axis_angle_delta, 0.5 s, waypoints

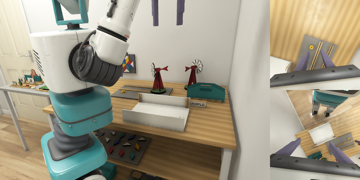R 431 -88 1302, 0 0 -100, 0 100 0, 128. L 486 456 957, 0 1 -100, 51 86 1, 50. Base. Camera -111 -643 1311, 50 78 -37, 82 -56 -7

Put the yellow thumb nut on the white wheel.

left position: -1.0 -2.3 -8.3; rotation: 0.00 0.00 1.00 34.9
base: 0.0 0.0 0.0
